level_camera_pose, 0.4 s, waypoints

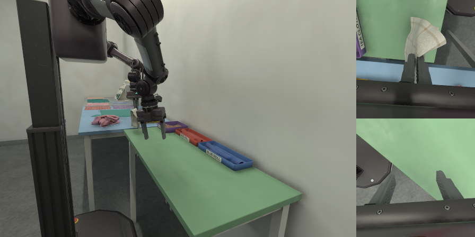R -90 238 743, 16 98 7, 95 -13 -27, 70. L -273 197 1205, 2 100 8, -91 5 -42, 4. Base. Camera 365, 1 21 98, 100 -3 0
R477559436516598507595487473070 L432549551502600508409505458004 B500500500

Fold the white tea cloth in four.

R477559436516598508595487473070 L420549546492595529410505458000
